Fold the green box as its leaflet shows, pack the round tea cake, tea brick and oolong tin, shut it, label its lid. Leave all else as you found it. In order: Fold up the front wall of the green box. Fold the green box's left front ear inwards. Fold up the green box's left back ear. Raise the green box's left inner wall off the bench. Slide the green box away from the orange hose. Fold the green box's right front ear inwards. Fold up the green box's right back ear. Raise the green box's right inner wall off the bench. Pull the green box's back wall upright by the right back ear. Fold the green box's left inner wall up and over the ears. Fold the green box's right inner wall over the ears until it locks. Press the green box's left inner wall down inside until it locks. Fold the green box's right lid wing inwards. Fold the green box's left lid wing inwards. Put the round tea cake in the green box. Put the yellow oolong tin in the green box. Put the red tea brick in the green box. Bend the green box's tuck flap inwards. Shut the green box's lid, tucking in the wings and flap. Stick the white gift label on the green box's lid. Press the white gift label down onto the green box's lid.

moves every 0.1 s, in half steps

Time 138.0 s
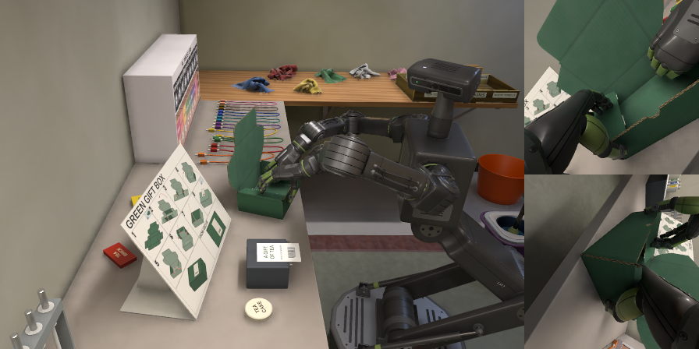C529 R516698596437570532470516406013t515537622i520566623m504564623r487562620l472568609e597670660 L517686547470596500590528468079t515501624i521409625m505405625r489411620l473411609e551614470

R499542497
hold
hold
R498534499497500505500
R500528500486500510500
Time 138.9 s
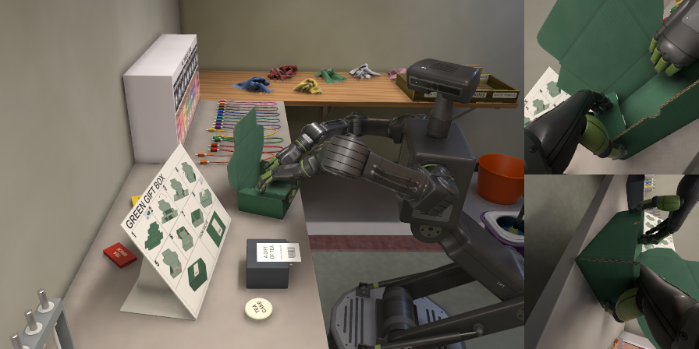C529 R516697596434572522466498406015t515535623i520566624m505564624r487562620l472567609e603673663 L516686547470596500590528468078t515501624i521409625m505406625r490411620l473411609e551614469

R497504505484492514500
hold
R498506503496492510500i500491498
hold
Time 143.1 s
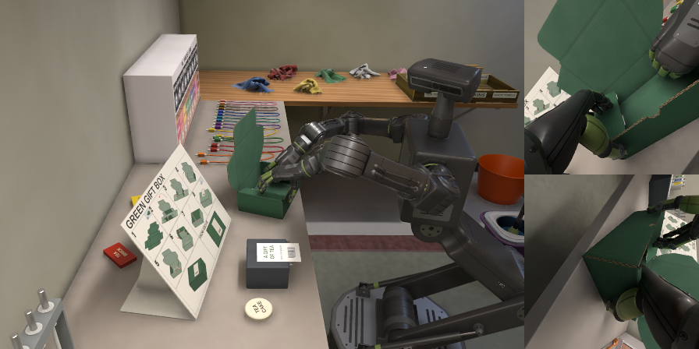C529 R517698596438570535469518407007t513537623i520558622m505559623r487560621l473565609e597671659 L517686547470596500590528468078t515501624i521409625m505405625r489411620l473411609e551614469

Rt504511497i501504501m499504501
R497540493t504510498i501504502m500503501r500502500
Rt503509498i500504501m500503501r500501500
Rt503508498i500503501
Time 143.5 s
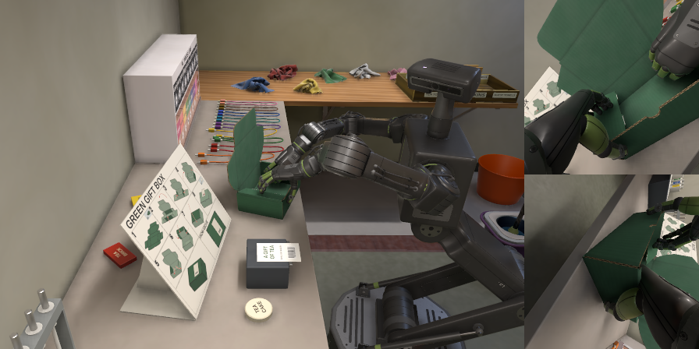C529 R517699596438571533470517406012t513534624i521561624m504563624r487561621l473565609e597671659 L517686547470596500590528468078t515501624i521409625m505405625r489411620l473411609e551614469

Rt503507498i500504501
hold
Rt503507498i500504501
hold
Rt503507498m500501500 Le490526489
Rt503506499 Le482554477
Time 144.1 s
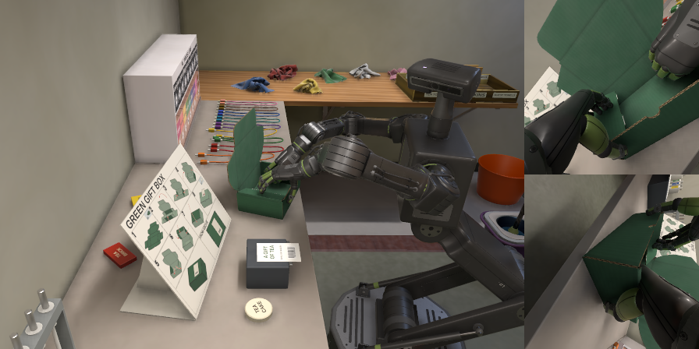C529 R517699595437571532471517406014t513533624i520562624m504563624r487561621l473565609e597671660 L517686547470595500590528468078t515501624i521409625m505405625r489411620l473411609e550616469

Le479568473
Ri500504501 L494522491e481572478
Le484572480
L494520491e487572480
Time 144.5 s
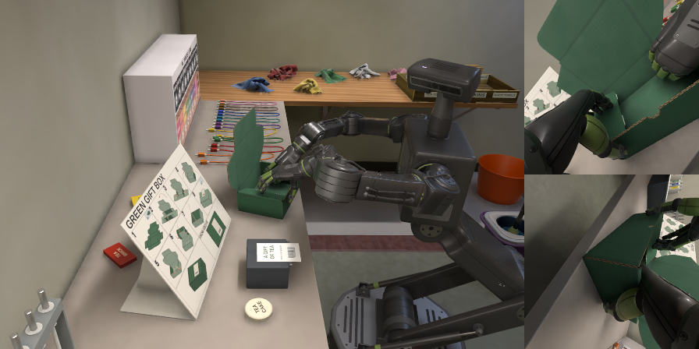C529 R517699595437571532471517406015t513533624i520562624m504564624r487561621l473565609e597671660 L516686547470596500591528468078t515501624i521409625m505405625r489411620l473411609e547629464

Le489574484
Le492566486
hold
hold
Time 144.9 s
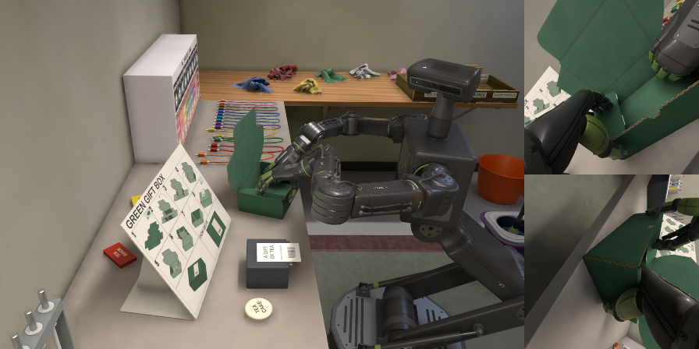C529 R517699595437571532471517406015t513533624i520562624m504564624r487561621l473565609e597671660 L516686547471596500591528468078t515501624i521409625m505405625r489411620l473411609e545640462

R497534501503500507500 L496514481502512489500
R499530502500502507500t503514496i501500500m500498500r500499500 L498506470504528486500i500499500m499502500r498501501l500499500
R498526503500502507500t504525491i500495499m500495499r500498499 L495500466505532484500t500501500i500497500m500501500r498498501l500495499
R500524504500500507500t505532486i500490497m500493498r500497499 L494498468505534484500t500503500i500496500m500499500r498494501
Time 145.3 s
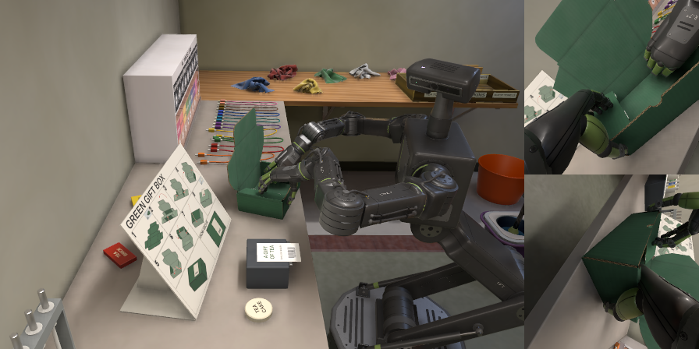C529 R517699595438572531470514406013t513534624i520562624m504563624r487561621l473565609e598671660 L517685543475597507585525453078t515500624i521408625m504405625r489409621l473409608e550641451

R498524503500500507500r500498499 L494498472503534488500i500496500r498494501l500494498
R499524502t505531486i500493498m500496499r500498500l500498500 L493498477504534490500m499500500r499495500l500496498
L491498480503536492500r499497500
L487500483503536495500t500492500i500506500m499506500r500506500l500506502
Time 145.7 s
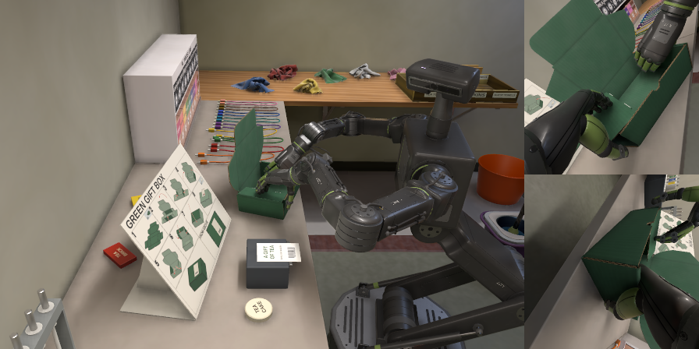C529 R517699596438572532468514406004t513538624i520558623m504557623r487558621l473563609e598671660 L516684538484598514570522432084t515503624i521404625m504403625r487403621l473405607e558642440

L484502488504536498500t500486500i500512500m500513500r500512500l499513502
L481504493504536500500t500486500i500512500r500512500l499509501
L475506498508536503500t500501500i500511500m500513500r500511500l499502500
L470510502511534502500i500505500m500512500r500505500l500501499
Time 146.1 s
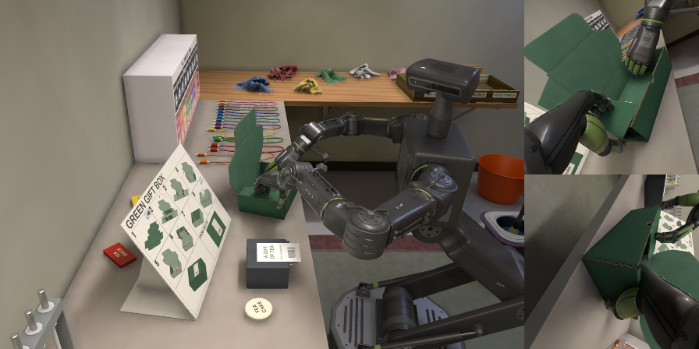C529 R517699596438572532468514406004t513538623i521558623m504557623r487558621l473563609e598671660 L512684536487597523548526416061t515491624i521417625m504413625r487416622l472416609e560644437

Rr500501500 L468510506512534503500i500504500m500505501r500504500l500502500
L469512508510534506500m499504501
L469512511509532508500t501485500i500506500m499500501
Rr500499500 L473510513511532509500t502471498i500512499m499504500
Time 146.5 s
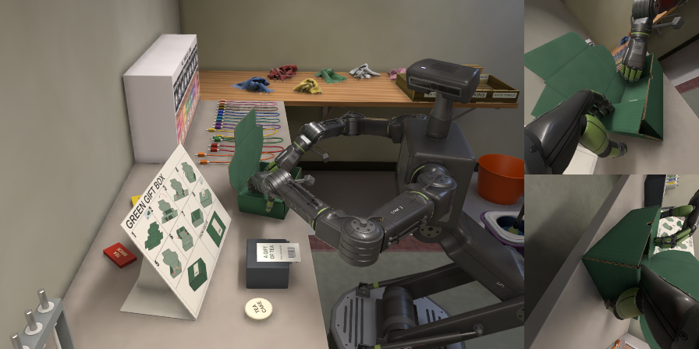C529 R517699596438572532468514406004t513538623i521558623m504557623r487559621l473563609e598671661 L506684538489593535524536410060t515496624i521421625m504419625r487420622l472418609e558651439

L474508514510532511500t502462494i500517497m500507499
L476506516509532515500t501475495m500508499r500507500l500506500
L475502517511532516500t499509501i499493501m500498501r500501500l500499500
Rr500501500 L478498517510530518500t497518502i499489501l500499500
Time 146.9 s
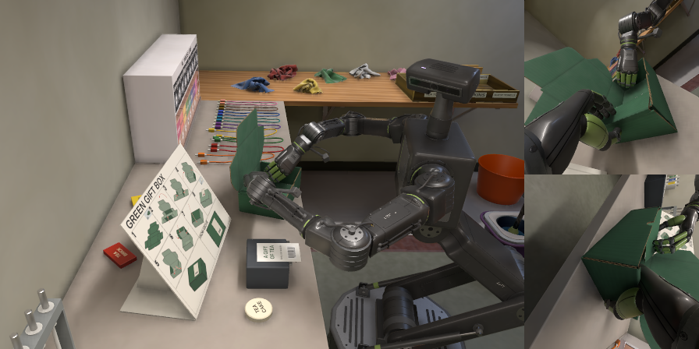C529 R517699596438572532468514406004t513538623i521558623m504557623r487557621l473563609e598671661 L501685541489589545498545411028t517471622i521430625m504426624r487423622l472421609e554660445

L479496518510530518500t497521502i499487501m500495501
L484496518508528517500t499508500i500492500r500498500e478512538
Rr500499500 L491500525508522514500t501500500e484510533
L500506531505514510500t501496500e488510526
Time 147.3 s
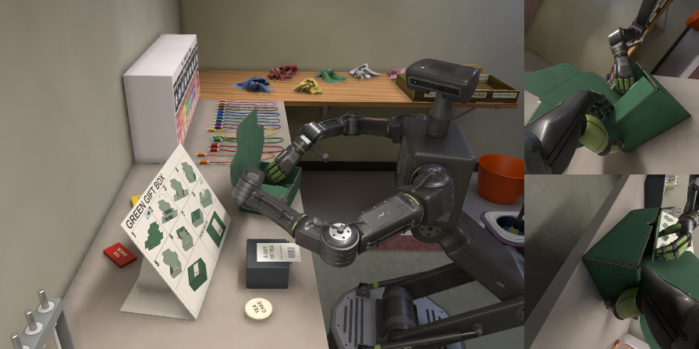C529 R517699596438572532468514406004t513538623i521558623m504557623r487558621l473563609e599671661 L498684545487583554474549417055t514489624i521416626m504421625r487420622l472418609e550663453

L502506520i500501500
Rr500501500 L500502507
Li500503500
Lt500496500i500504500
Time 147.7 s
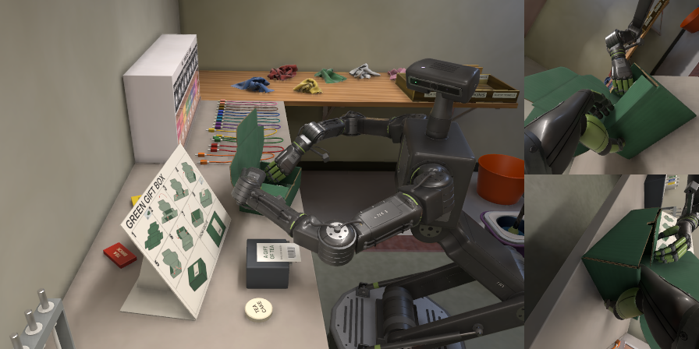C529 R517699596438572532468514406004t513538623i521558623m504557623r487558621l473563609e599671661 L498684548487583555471549418055t515489625i521416626m504420625r487420622l472418609e549664455

Rr500499500 L501504503i500505500
L503516499496498502500t500495500i500505499
L506530494493494507500t500494500i500505499
Rr500501500 L506530494485494512500
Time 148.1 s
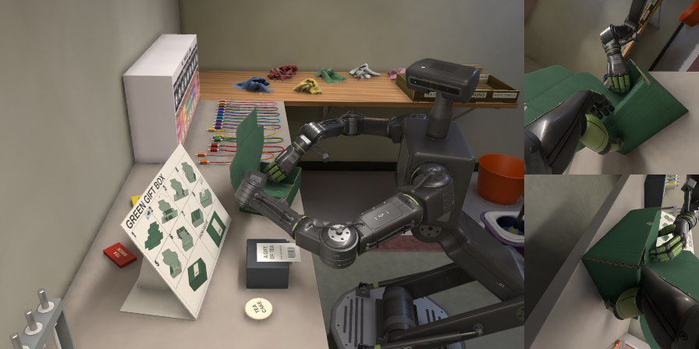C529 R517699596438572532468514406004t513538623i521558623m504557623r487557621l473563609e598671661 L498689547482584551472545415050t514485625i520420625m504420625r487420622l472418609e550664453

Rr500502501 L502520494479494518500i501504500
L500514493477494521500
Ri500493497r501500500 L502514494475496520500t500494500i501500501m500505500r500505500l500505500
L501510498480498516500t500495500i500499501
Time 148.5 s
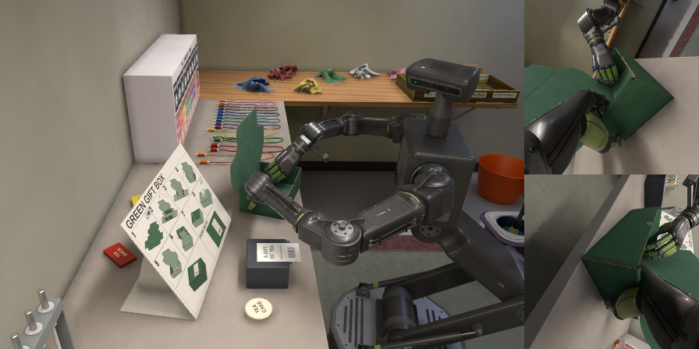C529 R517699596438572532468514406004t513538623i521558623m504558623r488559621l473563609e598671661 L498692545468588535469525408043t515481625i521421625m504423625r487422622l472421609e551660450

L501506503484498514500i500498500m500505500r500505500e498476499
Rr500499500 L502506504485498512500t500496500m500505500r500505500l500505500
L501506506485498512500t500496500m500500499r500505500l500505500
L501508506485498512500t500496500m500499500r500505500l500505500
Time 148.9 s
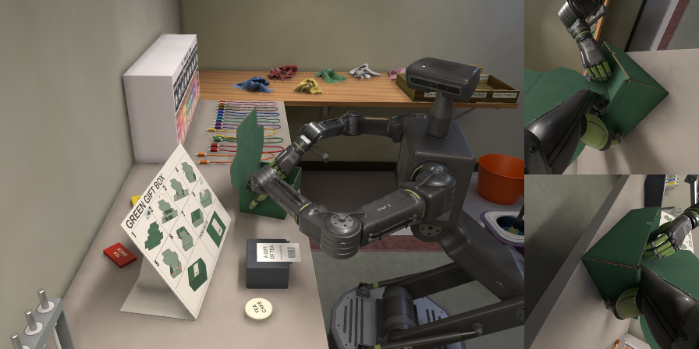C529 R517699596438572532468514406004t513538623i521558623m504558623r488558621l473563609e599671661 L499693545460588526469513406038t515476625i521420625m504426625r487428622l472426609e550655451

Rr499501500 L501506503488498511500t500496500r500505500l500505500
L502506501494500513500t500496499i500503500m500502500r500499500l500498500
L500508500500500514500t501484495i500510499m500506498
L501510498503500514500t503473490i499516498m500508498
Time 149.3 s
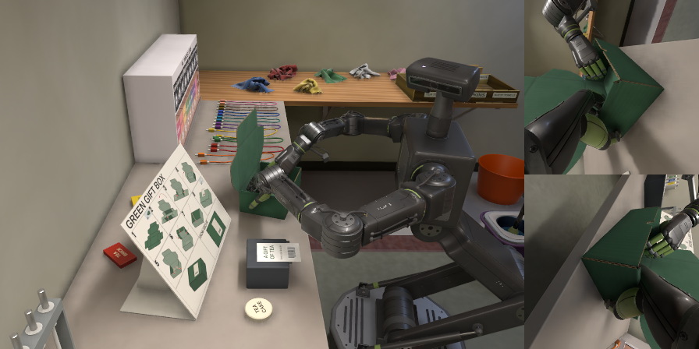C529 R517699596438572532468514406004t513538623i521558623m504558623r487559621l473563609e599671661 L498694545450584521469505405030t514471623i521424625m504428624r487429622l472426609e551654450

Rr500499500 L503508499506500513500t504471489i499516497m500508498
L503506502506500513500t505473490i499515497m500507499r500501500l500502500
L504506505504500512500i500514497m501507498r500502500l500503500e506500490
Rr500501500 L504504505503500507500i500514497m501508498r500503500
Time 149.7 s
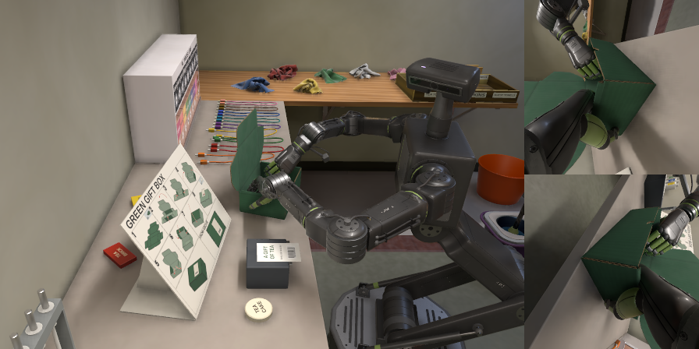C529 R517699596438572532468514406004t513538623i521558623m504558623r487558621l473563609e599671661 L498695544442578523469505405021t512466622i521428625m504431624r487430622l472428609e553655446

hold
L502502504t507476491m500507498
Rr500499500 L501502503
hold
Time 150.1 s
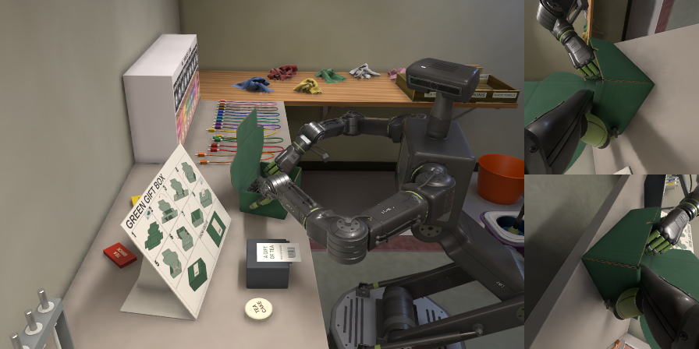C529 R517699596438572532468514406004t513538623i521558623m504558623r487559621l473563609e599671661 L498695543441578523469506405020t513465622i521428625m504431625r487431622l472429609e553655446

Lt508478491i499514497m500508497
Rr500501500
Rr500502500
L501504506502500501500
Rr501499500 L501510503506500506500
Rr501497499 L500516500510500511500
